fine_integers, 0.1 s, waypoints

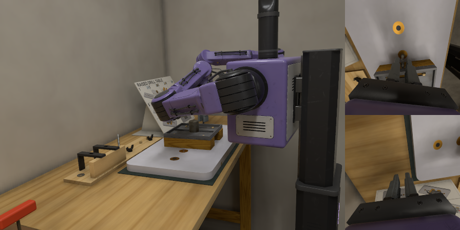R 459 -381 145, 0 1 -100, -15 99 1, 17. L 371 -159 95, 0 0 -100, -98 18 0, 18. Base. Camera -186 945 363, 54 -82 -20, -84 -54 -6
45897,-38052,14533,-2435,31282,135,1687,37120,-15915,9529,-20115,24081,40,1827,0,0,0

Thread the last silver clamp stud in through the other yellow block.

45902,-37999,14510,-2523,31335,174,1687,37131,-15922,9830,-20263,23956,15,1827,1,0,-3
